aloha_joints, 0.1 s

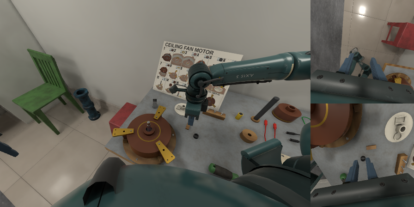R joints 104 63 -114 128 -91 83 12, 336 -261 105, -7 -8 -99, 78 -63 0, 21. L joints 132 80 -127 129 -82 89 -89, 331 328 182, 1 0 -100, 70 -71 1, 46. Torso joints 396. Base. Head -18 46. Camera 106 -26 505, 66 -22 -72, -32 -95 0
[2.310, 1.402, -2.214, 2.250, -1.428, 1.561, -1.552, 0.42, 1.815, 1.104, -1.992, 2.234, -1.582, 1.446, 0.216, 0.19, 0.396, 0.000, 0.000, 0.000, -0.321, 0.798]

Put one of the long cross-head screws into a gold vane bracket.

[2.304, 1.402, -2.219, 2.251, -1.436, 1.555, -1.552, 0.42, 1.824, 1.197, -2.018, 2.167, -1.623, 1.430, -0.110, 0.19, 0.399, 0.000, 0.000, 0.000, -0.321, 0.797]
